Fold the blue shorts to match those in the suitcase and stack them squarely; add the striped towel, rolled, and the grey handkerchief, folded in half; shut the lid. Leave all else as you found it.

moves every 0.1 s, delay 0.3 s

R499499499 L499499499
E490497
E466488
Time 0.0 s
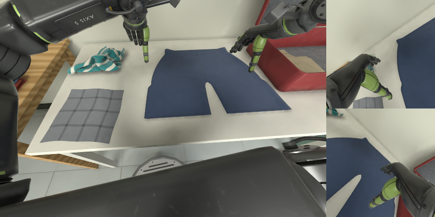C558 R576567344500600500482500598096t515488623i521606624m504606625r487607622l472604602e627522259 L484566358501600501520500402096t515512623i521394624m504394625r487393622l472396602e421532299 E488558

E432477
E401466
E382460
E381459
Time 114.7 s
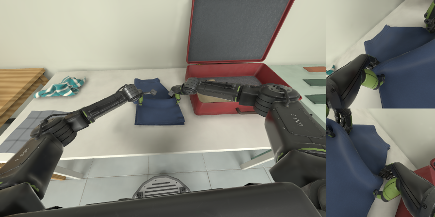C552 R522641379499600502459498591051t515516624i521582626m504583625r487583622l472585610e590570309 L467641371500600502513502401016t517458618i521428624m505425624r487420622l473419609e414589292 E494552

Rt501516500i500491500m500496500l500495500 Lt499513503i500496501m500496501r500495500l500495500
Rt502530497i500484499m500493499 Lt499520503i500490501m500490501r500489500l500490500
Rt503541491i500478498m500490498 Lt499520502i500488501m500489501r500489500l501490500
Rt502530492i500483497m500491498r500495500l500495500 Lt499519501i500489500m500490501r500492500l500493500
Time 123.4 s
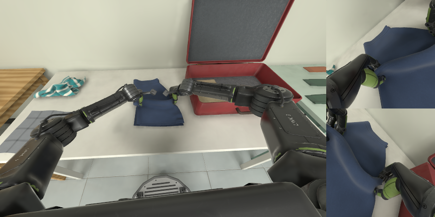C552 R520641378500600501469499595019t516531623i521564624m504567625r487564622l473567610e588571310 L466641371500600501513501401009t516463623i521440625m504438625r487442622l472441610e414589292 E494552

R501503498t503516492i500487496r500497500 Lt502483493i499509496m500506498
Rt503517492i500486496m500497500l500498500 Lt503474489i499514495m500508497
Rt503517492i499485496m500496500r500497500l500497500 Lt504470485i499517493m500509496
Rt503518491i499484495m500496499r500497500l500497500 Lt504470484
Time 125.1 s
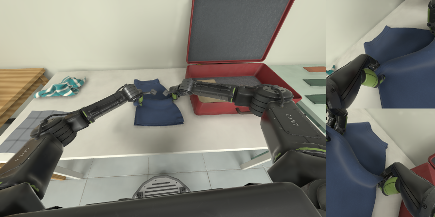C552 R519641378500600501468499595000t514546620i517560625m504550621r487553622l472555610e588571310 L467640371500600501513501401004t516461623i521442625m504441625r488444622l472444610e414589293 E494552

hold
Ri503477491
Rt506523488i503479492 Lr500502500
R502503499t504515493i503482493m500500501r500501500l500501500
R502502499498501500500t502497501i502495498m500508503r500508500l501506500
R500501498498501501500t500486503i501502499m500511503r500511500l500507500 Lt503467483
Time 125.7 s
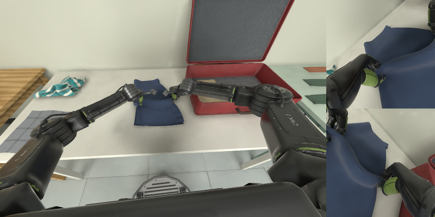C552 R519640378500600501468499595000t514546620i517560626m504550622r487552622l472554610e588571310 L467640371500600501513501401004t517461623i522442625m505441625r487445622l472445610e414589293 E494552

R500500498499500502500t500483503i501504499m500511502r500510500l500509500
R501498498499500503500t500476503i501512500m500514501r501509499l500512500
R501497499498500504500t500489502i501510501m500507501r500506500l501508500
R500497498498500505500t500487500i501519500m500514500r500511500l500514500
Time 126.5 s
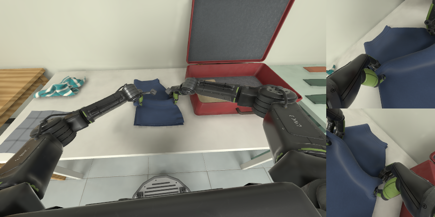C552 R520640376491600497469500595042t515519625i521578625m504574625r488573622l472576610e591571308 L466640370500600501513501401004t517461623i522442625m505441625r487445622l472445610e414589292 E494552

R500499497498500506500
R499499498498500505500
R497499498
R496499498500501501500
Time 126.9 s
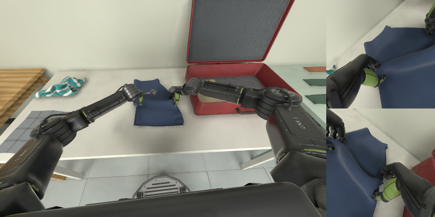C552 R519640375483598494469500595062t515509625i521586625m504586626r487586622l472589609e593572307 L466640370500600501513501401004t517461623i522442625m505441625r487445622l472445610e414589292 E494552

R493499498500502500500
R491500498500503500500t500499499
R490500497
R491500497500502500500
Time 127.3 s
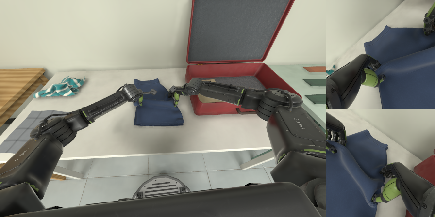C552 R518639375479598493470500596070t515504625i521590625m504590625r488590622l473590609e593573307 L466640370500600501513501401004t517461623i522442625m505441625r487445622l472445610e414589292 E494552

R492500497500502500500
R495502498
R498502499
Rt500500501
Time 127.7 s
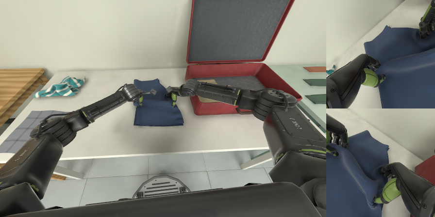C552 R514640374478597494474500596071t515504624i521590625m504590625r488590622l473590609e591574308 L466640370500600501513501401004t517461623i522442625m505441625r487445622l472445610e414589292 E494552

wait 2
Rt501500500
Rt501500500
R499501499t501502500i500497500m500499500r500494500l500496500
Rt500507500i500495500m500497500l500496500
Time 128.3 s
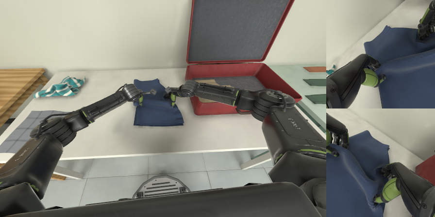C552 R513640374478597495474500597071t515504625i521590625m504589625r488590622l473590609e590575308 L466640370500600501513501401004t517461623i522442625m505441625r487445622l472445610e414589292 E494552

Rt500509500i500494500m500497500r500495500l500497500
Rt500506500m500496500r500496500l499499499
R500502499i500496500m500496500r500494500l499498498
Rm500495500r500494500l499498498
Rr500494500
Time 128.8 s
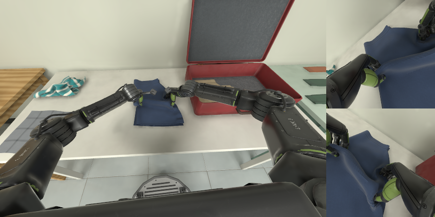C552 R513640374478597495474499597060t515511625i521584625m504587625r488585622l474582611e590575308 L466640370500600501513501401004t517461623i522442625m505441625r487445622l472445610e414589292 E494552

Ri500498500m500497500l500499499
Rr500496500
Rm500498500r500496500l500498500
Rt500503499i500497500m500497500
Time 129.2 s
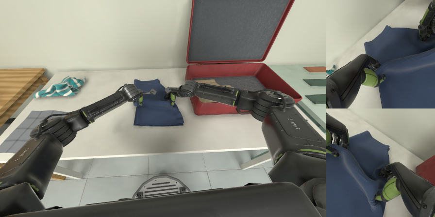C552 R513640374478597495474499596054t515512625i521581625m504583625r488579622l473579609e590575308 L466640370500600501513501401004t517461623i522442625m505441625r487445622l472445610e414589292 E494552

Rt501514498i500492499m500494500
Rt502525495i500486498m500491499r500497500l500498500
R500502498t502523495i500487498m500491499r500495500l500496500
Rt500511498m500492499r500493500l500494500
R500503499t499500501i500497500m500494500r499491500l500492500
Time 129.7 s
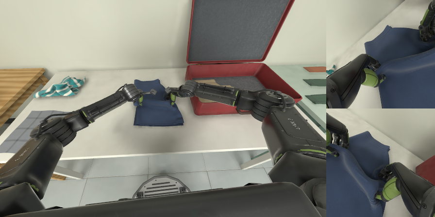C552 R513640374478597495474499596040t516521624i521575625m504578625r488576622l473577609e590575308 L466640370500600501513501401004t517461623i522442625m505441625r487445622l472445610e414589292 E494552

Rt499495502i500499501r499492500
Rt499493502i500502501m500499501r500497500l500499500
Rt499490502i500506501m500503501r500503500l500505500
Rt499489502i500508501m500505501r500505500l500507500
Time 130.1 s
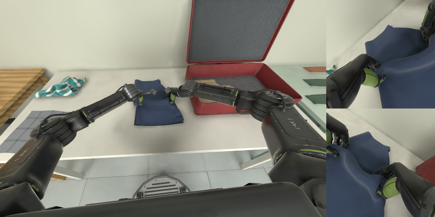C552 R513640374478597495474499596017t516534622i521565624m504568624r487569622l472568609e590575308 L466640370500600501513501401004t517461623i522442625m505441625r487445622l472445610e414589292 E494552

R501502498m500505501r500505500l500506500
Ri500504501m500505501r500505500
Ri500503501m500505501r500504500
hold
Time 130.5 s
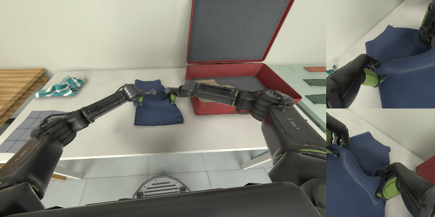C552 R513640374478597495474499596034t515522624i521572625m504571625r488572621l472575609e590575308 L466640371500600501513501401004t517461623i522442625m505441625r487445622l472445610e414589292 E494552

R500503500t501502500i500499500m500502501r500495501l500494500
Rt501509499i500495499m500498500r500493501
R501502499t502516496i500491498m500496499l500495500
Rt502519495i500490498m500495499r500495500l500497500
R501503498t501517495i500491498m500495499r499496500
